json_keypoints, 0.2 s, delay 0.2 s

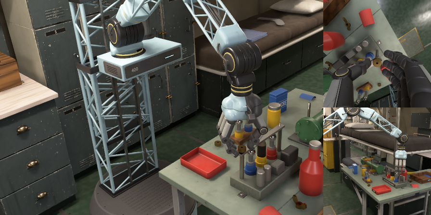R 859 -167 171, 1 0 -100, -61 -79 -1, 32, tips 0 -28 176, 30 26 178, 0 27 178, -30 27 178. Camera 1500 -961 826, -70 55 -45, 65 76 -9
{"arm": {"points": [858.0, -167.3, 291.4, 874.5, -146.4, 171.6, 842.9, -187.6, 171.3], "thumb": [0.0, -28.4, 175.6], "index": [30.3, 26.5, 177.9], "middle": [0.0, 26.8, 178.3], "ring": [-30.3, 26.6, 178.0]}}

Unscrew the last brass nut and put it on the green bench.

{"arm": {"points": [857.2, -167.1, 289.3, 883.9, -163.3, 169.5, 832.2, -171.0, 169.1], "thumb": [0.0, -28.3, 175.6], "index": [30.3, 26.6, 177.8], "middle": [0.0, 26.9, 178.2], "ring": [-30.3, 26.1, 178.1]}}
